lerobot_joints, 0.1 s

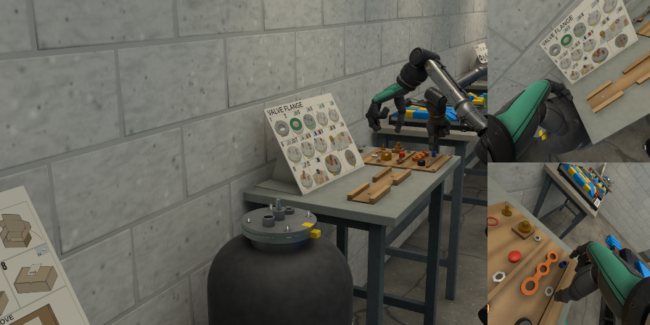R joints 111 30 -117 104 -105 98 -38, 490 -163 57, 0 0 -100, 34 -94 0, 56, tips 15 -2 125, 15 95 126, 6 44 74, -10 40 66, -21 39 60. L joints 135 114 -96 137 81 -90 31, 339 399 232, 0 -1 -100, -99 -17 1, 44, tips 15 -17 125, 24 -76 125, 6 -77 125, -10 -40 66, -22 -39 60. Torso joints 252. Base. Camera -543 1805 567, 70 -67 -26, -69 -72 -3
{"right_j1.pos": 111.2, "right_j2.pos": 30.2, "right_j3.pos": -116.6, "right_j4.pos": 103.7, "right_j5.pos": -105.0, "right_j6.pos": 97.8, "right_j7.pos": -38.3, "right_grip.pos": 58, "right_thumb_x.pos": 14.8, "right_thumb_y.pos": -1.5, "right_thumb_z.pos": 124.8, "right_index_x.pos": 14.5, "right_index_y.pos": 94.6, "right_index_z.pos": 125.7, "right_middle_x.pos": 5.9, "right_middle_y.pos": 43.9, "right_middle_z.pos": 74.1, "right_ring_x.pos": -9.9, "right_ring_y.pos": 40.4, "right_ring_z.pos": 65.8, "right_little_x.pos": -21.0, "right_little_y.pos": 39.2, "right_little_z.pos": 59.9, "left_j1.pos": 135.1, "left_j2.pos": 113.9, "left_j3.pos": -96.1, "left_j4.pos": 137.1, "left_j5.pos": 81.3, "left_j6.pos": -90.0, "left_j7.pos": 31.5, "left_grip.pos": 46, "left_thumb_x.pos": 15.1, "left_thumb_y.pos": -17.2, "left_thumb_z.pos": 124.5, "left_index_x.pos": 23.8, "left_index_y.pos": -76.1, "left_index_z.pos": 125.4, "left_middle_x.pos": 6.4, "left_middle_y.pos": -76.7, "left_middle_z.pos": 125.4, "left_ring_x.pos": -9.6, "left_ring_y.pos": -40.4, "left_ring_z.pos": 66.4, "left_little_x.pos": -21.7, "left_little_y.pos": -39.5, "left_little_z.pos": 59.6, "t1.pos": 252.0, "forward.pos": 0.0, "left.pos": 0.0, "turn_left.pos": 0.0}

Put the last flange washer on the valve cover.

{"right_j1.pos": 109.0, "right_j2.pos": 25.6, "right_j3.pos": -114.9, "right_j4.pos": 101.2, "right_j5.pos": -101.9, "right_j6.pos": 100.5, "right_j7.pos": -31.8, "right_grip.pos": 44, "right_thumb_x.pos": 14.8, "right_thumb_y.pos": 9.2, "right_thumb_z.pos": 116.6, "right_index_x.pos": 14.6, "right_index_y.pos": 84.1, "right_index_z.pos": 115.9, "right_middle_x.pos": 5.9, "right_middle_y.pos": 43.9, "right_middle_z.pos": 74.0, "right_ring_x.pos": -10.3, "right_ring_y.pos": 40.4, "right_ring_z.pos": 65.3, "right_little_x.pos": -21.5, "right_little_y.pos": 39.3, "right_little_z.pos": 59.1, "left_j1.pos": 135.2, "left_j2.pos": 113.9, "left_j3.pos": -96.1, "left_j4.pos": 137.1, "left_j5.pos": 81.3, "left_j6.pos": -90.0, "left_j7.pos": 31.5, "left_grip.pos": 46, "left_thumb_x.pos": 15.1, "left_thumb_y.pos": -17.3, "left_thumb_z.pos": 124.5, "left_index_x.pos": 23.8, "left_index_y.pos": -76.1, "left_index_z.pos": 125.4, "left_middle_x.pos": 6.4, "left_middle_y.pos": -76.7, "left_middle_z.pos": 125.4, "left_ring_x.pos": -9.6, "left_ring_y.pos": -40.4, "left_ring_z.pos": 66.5, "left_little_x.pos": -21.3, "left_little_y.pos": -39.5, "left_little_z.pos": 58.9, "t1.pos": 252.0, "forward.pos": 0.0, "left.pos": 0.0, "turn_left.pos": 0.0}
